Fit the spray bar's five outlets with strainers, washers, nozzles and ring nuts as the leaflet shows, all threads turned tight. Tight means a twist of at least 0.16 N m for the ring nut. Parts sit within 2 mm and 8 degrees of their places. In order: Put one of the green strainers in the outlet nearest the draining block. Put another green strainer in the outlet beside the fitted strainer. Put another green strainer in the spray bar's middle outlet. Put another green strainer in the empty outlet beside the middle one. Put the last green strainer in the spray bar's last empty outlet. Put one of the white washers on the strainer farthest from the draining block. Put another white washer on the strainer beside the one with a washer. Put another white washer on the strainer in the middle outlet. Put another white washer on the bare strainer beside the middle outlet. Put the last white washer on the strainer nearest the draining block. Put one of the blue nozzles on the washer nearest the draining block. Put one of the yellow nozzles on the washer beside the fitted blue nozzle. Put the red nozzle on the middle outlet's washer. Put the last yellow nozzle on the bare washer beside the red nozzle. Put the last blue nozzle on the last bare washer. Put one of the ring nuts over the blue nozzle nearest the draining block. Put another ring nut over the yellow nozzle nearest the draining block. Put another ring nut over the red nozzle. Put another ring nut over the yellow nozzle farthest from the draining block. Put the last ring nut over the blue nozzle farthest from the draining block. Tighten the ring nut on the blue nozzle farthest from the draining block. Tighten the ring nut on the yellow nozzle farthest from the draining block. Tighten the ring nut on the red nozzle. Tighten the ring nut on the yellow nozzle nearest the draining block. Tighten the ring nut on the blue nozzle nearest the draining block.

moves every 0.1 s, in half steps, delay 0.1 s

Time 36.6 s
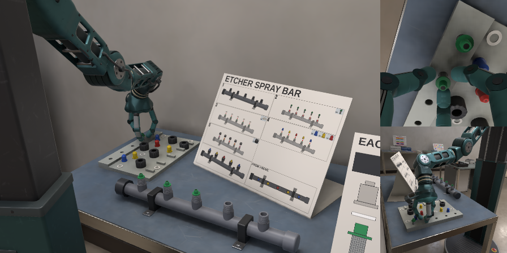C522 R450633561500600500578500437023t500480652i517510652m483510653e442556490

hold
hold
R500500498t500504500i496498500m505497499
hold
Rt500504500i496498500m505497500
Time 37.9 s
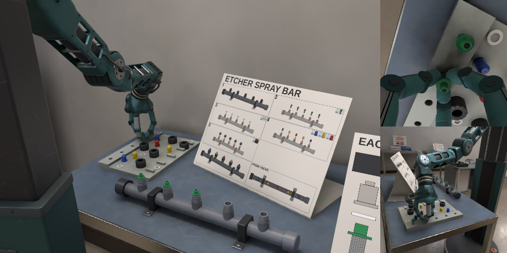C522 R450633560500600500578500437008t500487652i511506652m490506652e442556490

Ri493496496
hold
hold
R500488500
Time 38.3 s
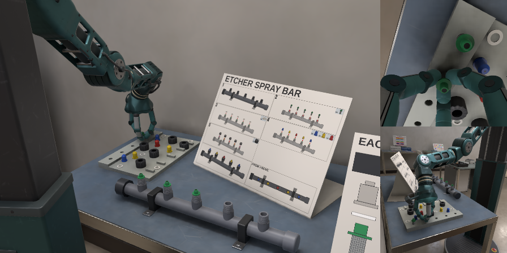C522 R450633560500600500578500437007t500488652i510506652m490506652e442556490

R502474498
R508464482500504500500
R520460459500508500500
R532462431500512500500
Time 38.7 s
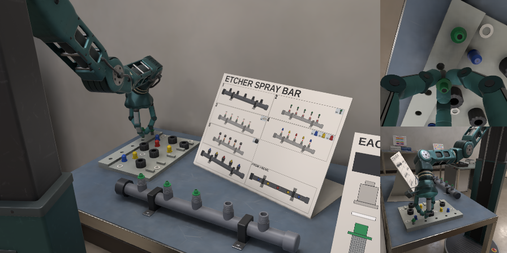C522 R451627558500600500577500436007t500488652i510506652m490506652e442559487

R544468410498514500500
R550472395498520500500
R555476387498524500500
R556478383498526500500
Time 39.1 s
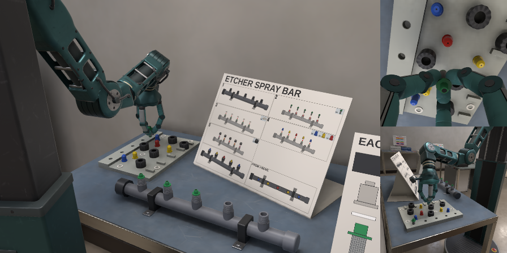C522 R460621542500600501570500428007t500488652i510506652m490506652e441570471

R556480383498528500500
R556482383498530500500
R556484383498532500500
R556484383498534500500
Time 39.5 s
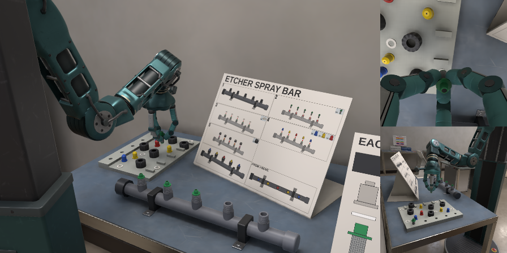C522 R472616517500600501554501416007t500488652i510506652m490506652e440577454

R556486383498538500500
R556486383498540500500
R556486383496542499500
R558488383496544499500
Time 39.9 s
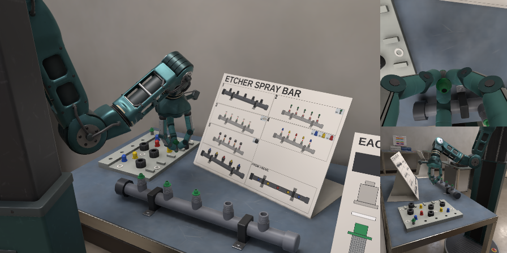C522 R485612489500600501525501403007t500488652i510506652m490506652e437579443

R558490383498546500500
R558490383498546500500
R558490383498544498500
R558490383498544498500
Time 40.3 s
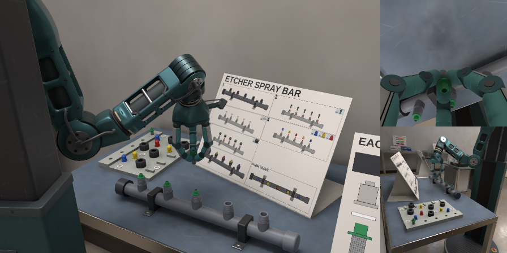C522 R498610464499600501492501400007t500488652i510506652m490506652e437580437

R556492385498544500500
R552494394498540500500
R545496406498532498500
R536498424498524498500
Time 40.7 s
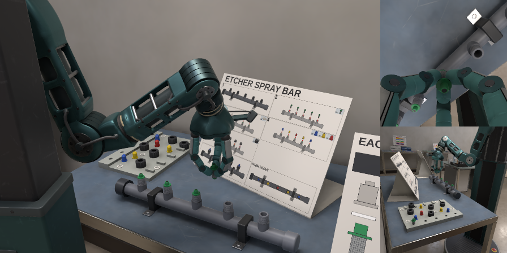C522 R509608441500600501463501407007t500488652i510506652m490506652e443579431

R526502443498518500500
R517506466498512500500
R509510484
hold
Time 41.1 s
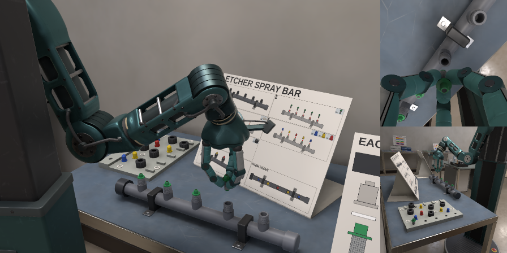C522 R514609431499600501452500412007t500488652i510506652m490506652e447577428

R500502500
Ri494495496m507495496
hold
R500502500
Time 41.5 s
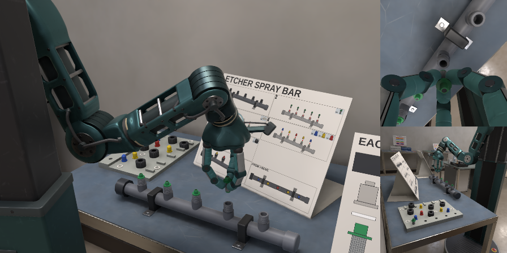C522 R514609430500600500452500412007t500488652i510506652m490506652e447577428

R500516498
R498528498i494495496m506495496
R498532500i494495496m506495496
R498530500i494495496m506495496
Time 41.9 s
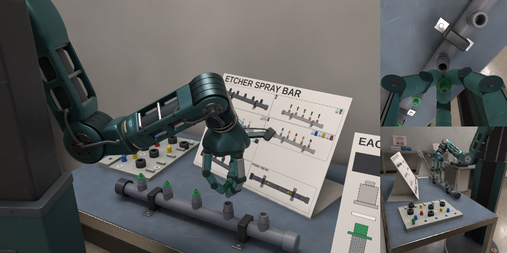C522 R514613430500600500452500412007t500488652i510506652m490506652e446578428

R500526500m506495496
R500520500i494495497m506495497
R500514500i494495497m506495497
R500510500m507495496
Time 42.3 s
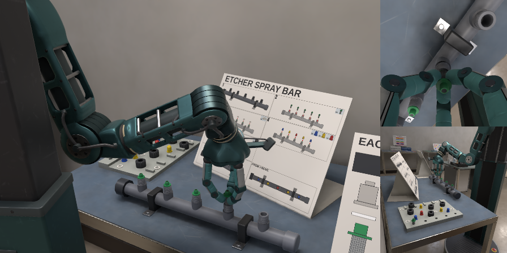C522 R514619430500600500452500412007t500488652i511506652m490506652e444578428

R500506500i494495497m507495496
Ri494495497m507495496
Ri494495496m507495496
Ri494495496m507495496
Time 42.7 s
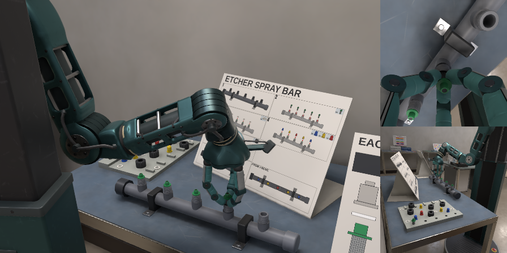C522 R514620430500600500452500412007t500488652i511506652m490506652e444578428

Rt500504498i495496497m505496497
R500500500500502500500t500501499i498499499m502499499
R500502500500504500500t500499500i501500500m499500500
R500504500500506500500t500499500i501501500m499501500
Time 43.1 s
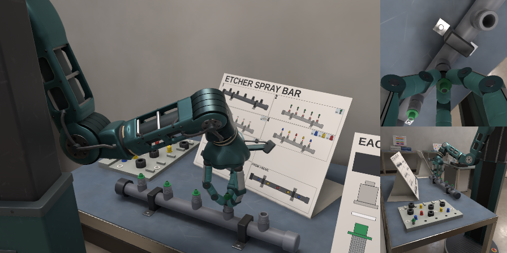C522 R514620430500600500451500413008t500487652i511506652m490506652e444578428

R500506500500506500500t500498500i502501500m498501500
R500506500500504500500t500497500i502501500m498501500
R498504500500504500500t500494500i505503500m494504500
R498492500t500493500i505503500m493504500
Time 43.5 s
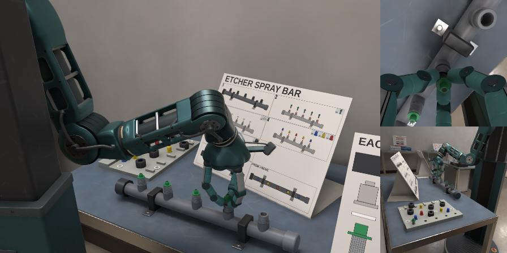C522 R514620430500600500448500415013t500484652i513508652m488507652e443578429

R499476504t500494501
R496462519500502498500t500499501m498501501
R489460541500504498500
R475474573500504498500
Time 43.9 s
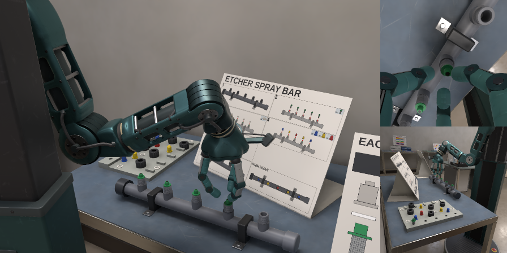C522 R514615433501600500446500416025t500479652i518510652m482510652e443578429

R467492600502502498500t500501500
R459504618502496498500
R456508625502488498500
R452510625503480497500
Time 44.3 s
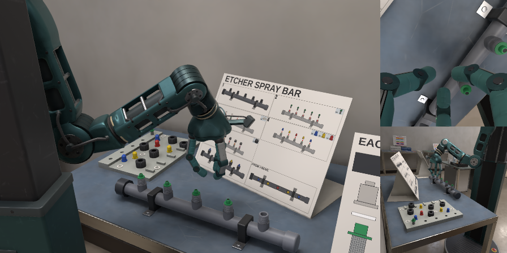C522 R506613455502600500447501415024t500480653i518510652m482510653e436580434

R452510623503476497500
R450510626502474500500
R450510626502472500500
R450510626504472499500
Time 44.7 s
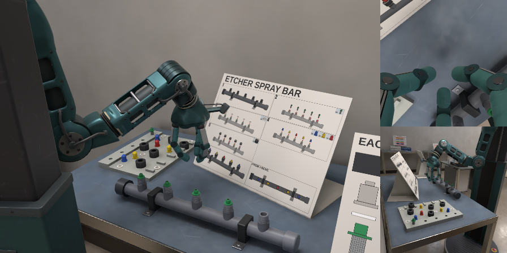C522 R495615482503600501463502407024t500480653i518510652m482510653e431581437

R450510626504472499500
R450508626502474500500
R450508626502476500500
R450508626504478499500
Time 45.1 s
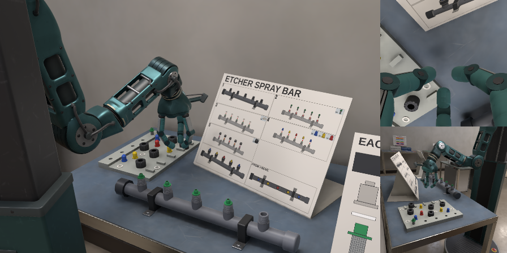C522 R484617508504600502482503402024t500480653i518510652m482510653e433580444

R450508626504480499500
R450508626502484502500
R450510626502486502500
R450510626504486499500
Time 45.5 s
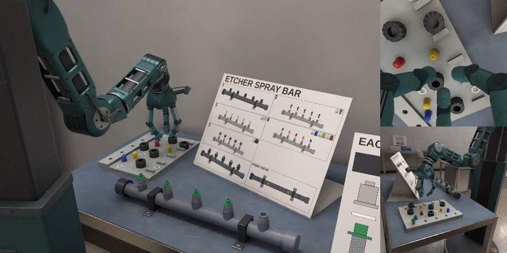C522 R473619535503600503495504400024t500480653i518510652m482510653e437576458

R450510624504488499500
R455510612502492500500
R461508601502494500500
R471508580504494499500
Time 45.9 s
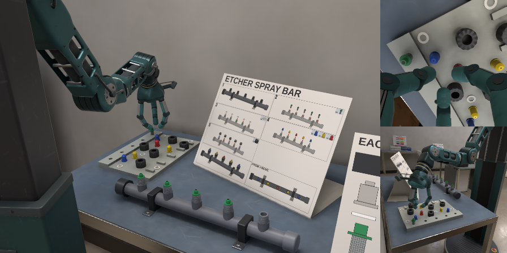C522 R462622560504600504503504400024t500480653i518510652m482510653e438568476

R478508558
R489510533
R496510517
hold
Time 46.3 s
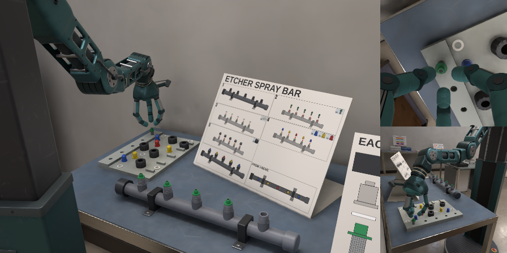C522 R457624571504600505505505400024t500480653i518510652m482510653e438560487

hold
hold
hold
R500518502
R500534502
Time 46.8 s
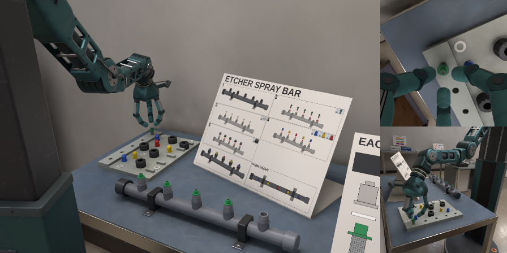C522 R457625572504600506505506400024t500480653i518510652m482510653e438560488

R500536502
R500530502
R500520500
R500514500
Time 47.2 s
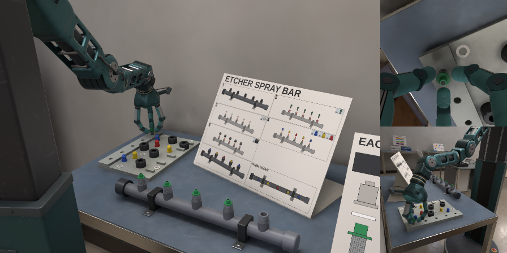C522 R457632572504600506505506400024t500480653i518510652m482510653e438558490

hold
hold
hold
Rt500505500i496498500m505497500
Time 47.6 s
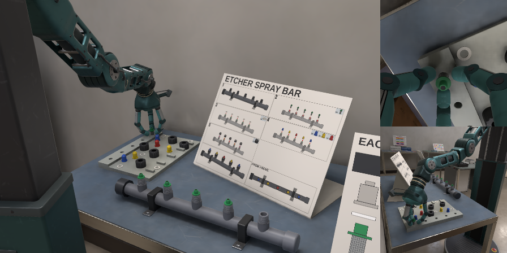C522 R457633572504600506505506400024t500480653i518510652m482510653e439557491

hold
Rt500505500i496498500m505497499
Rt500505500i496498500m505497499
Rt500505500i496498500m505497500
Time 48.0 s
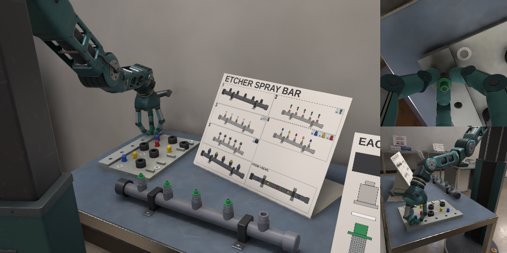C522 R457633572504600506505506400014t500486653i514508652m487507653e439557491

Rt500505500i496498500
Rt500502499i498499499m502499499
R500500500t500505497i494497496m506496495
Rt500507496i491495495m509495494
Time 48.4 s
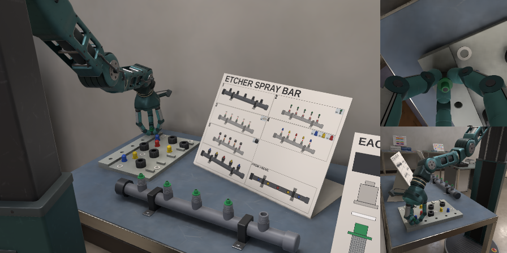C522 R457633572504600506505506400009t500488653i512507653m489506653e438557491

Ri492496496
Rt500504498i495497498m506497497
hold
hold
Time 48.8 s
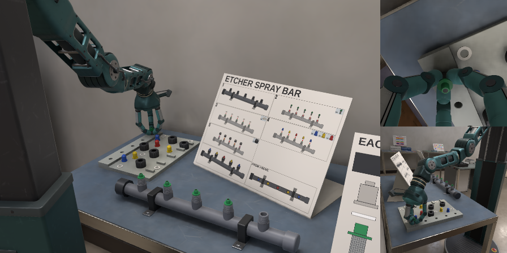C522 R457633572504600506505506400008t500489652i512507652m489506652e438557491

R500486500
R502472498
R510460479500502500500
R519456455498506500500
